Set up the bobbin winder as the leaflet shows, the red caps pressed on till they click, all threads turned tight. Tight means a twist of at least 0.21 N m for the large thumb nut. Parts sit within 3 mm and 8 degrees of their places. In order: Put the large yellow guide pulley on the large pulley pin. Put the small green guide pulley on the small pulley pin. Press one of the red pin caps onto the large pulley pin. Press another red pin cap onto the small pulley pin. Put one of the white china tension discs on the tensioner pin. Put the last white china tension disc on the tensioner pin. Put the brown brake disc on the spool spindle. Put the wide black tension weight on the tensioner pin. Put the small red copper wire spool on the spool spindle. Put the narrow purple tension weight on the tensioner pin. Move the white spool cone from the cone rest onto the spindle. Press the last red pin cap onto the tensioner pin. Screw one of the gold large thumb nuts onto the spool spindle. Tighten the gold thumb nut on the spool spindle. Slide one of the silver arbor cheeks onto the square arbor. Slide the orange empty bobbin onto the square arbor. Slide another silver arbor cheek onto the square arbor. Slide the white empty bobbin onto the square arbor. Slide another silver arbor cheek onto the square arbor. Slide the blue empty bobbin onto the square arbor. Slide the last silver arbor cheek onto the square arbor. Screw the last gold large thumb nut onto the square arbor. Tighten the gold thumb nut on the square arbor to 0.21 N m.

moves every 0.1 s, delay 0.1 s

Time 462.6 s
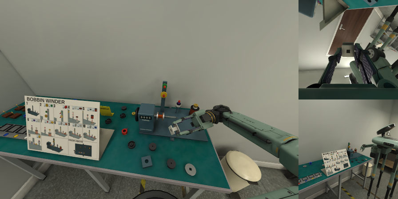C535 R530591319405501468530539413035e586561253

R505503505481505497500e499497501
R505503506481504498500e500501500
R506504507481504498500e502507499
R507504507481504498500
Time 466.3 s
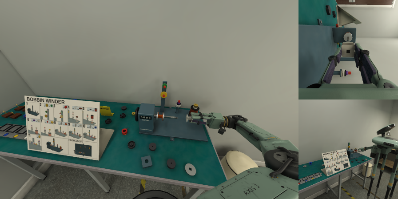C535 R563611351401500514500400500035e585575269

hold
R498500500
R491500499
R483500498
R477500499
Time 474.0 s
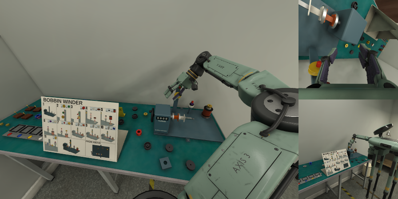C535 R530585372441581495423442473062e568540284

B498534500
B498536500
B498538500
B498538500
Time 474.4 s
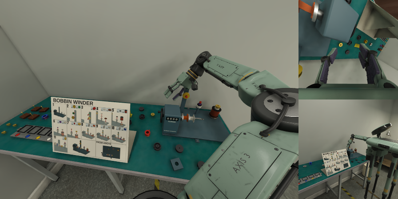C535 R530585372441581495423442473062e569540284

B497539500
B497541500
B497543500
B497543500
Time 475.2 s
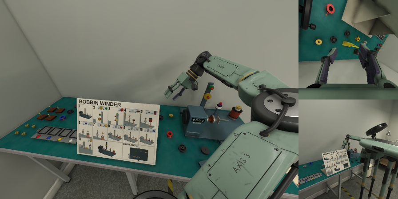C535 R530585372441581495423442473062e569540284

B497547499
B497547499
B497549500
B497549500
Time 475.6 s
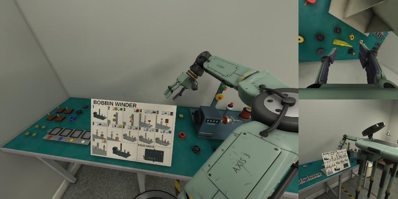C535 R530585372441581495423442473062e566540284

B497550500
B497550500
B497550500
B497549500
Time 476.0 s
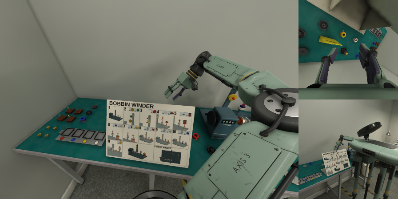C535 R530585372441581495423442473062e569540284

B497548500
B497547500
B497548500
B497547500
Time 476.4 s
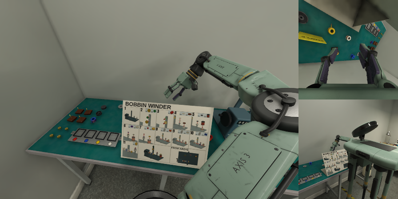C535 R530585372441581495423442473062e566540284

B497547500
B497546500
B497545500
B497545500
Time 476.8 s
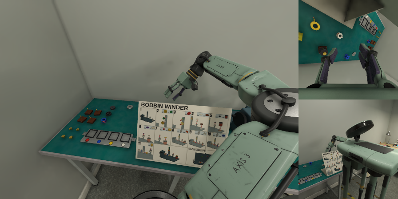C535 R530585372441581495423442473062e569540284

B497543500
B497542500
B497541500
B497541500
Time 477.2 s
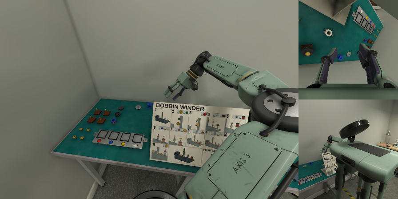C535 R530585372441581495423442473062e566540284

B498539500
B498537500
B498535500
B498534500
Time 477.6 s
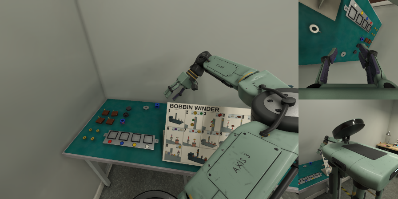C535 R530585372441581495423442473062e566540284

B498532500
B498530500
B498529500
B498527500
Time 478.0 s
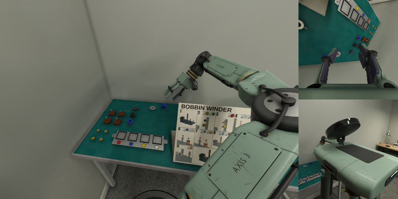C535 R530585372441581495423442473062e566540284

B498526500
B499523500
B499521500
B499519500
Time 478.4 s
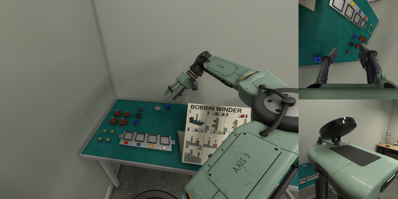C535 R530585372441581495423442473062e566540284

B499517500
B499515500
B499512500
B499510500
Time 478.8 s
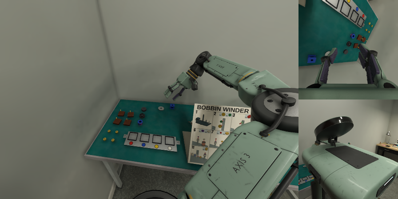C535 R530585372441581495423442473062e567540284

B499508500
B500506500
B500504500
hold
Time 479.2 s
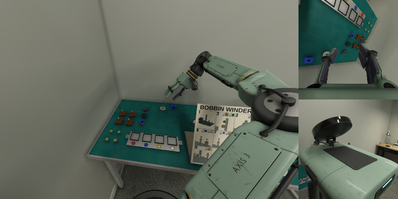C535 R530585372441581496423442473062e567540284

hold
hold
hold
hold
R499505505501499497500
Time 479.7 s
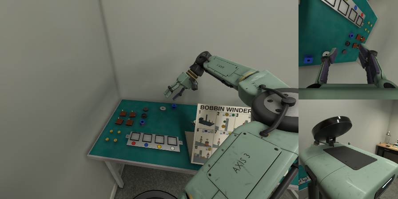C535 R530585372441581495423442473062e566540284

R498511512501498494500
R497520521502497489500
R496526527502496486500
R495530531503495484500
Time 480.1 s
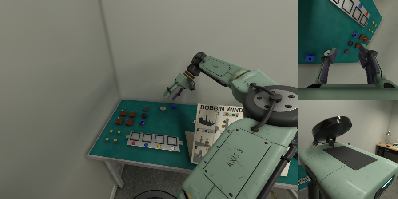C535 R529590378450587495418451469062e562541292

R495532533504494482500
R495533534504494481500
R495531534504495482500
R495532535504495482500
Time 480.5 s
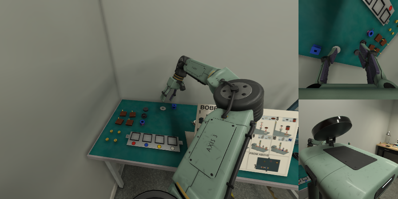C535 R528602389470595495412471462062e554543302

R496534534504495482500
R496536529504495484500
R497538522503496488500
R499532513502498493500
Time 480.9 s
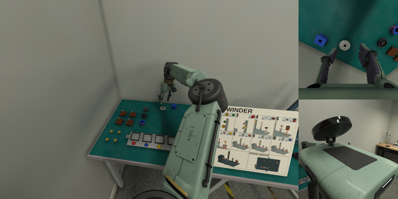C535 R526618404496600499412496453062e540550316

R500522505
R500511501501500499500
hold
hold
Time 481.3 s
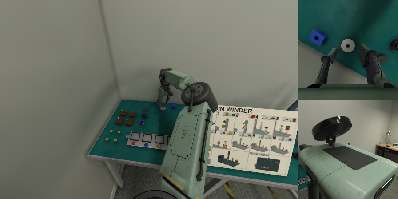C535 R525625406500600500412500453062e540553318

hold
R500506499
R500513499
R501519499
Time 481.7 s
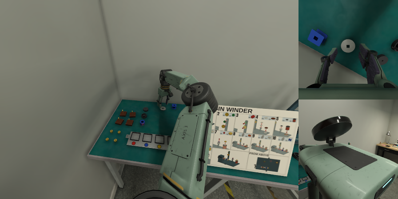C535 R525628406500600500412500453062e540553318

R501520500
R500516500
R500511500
R500505500
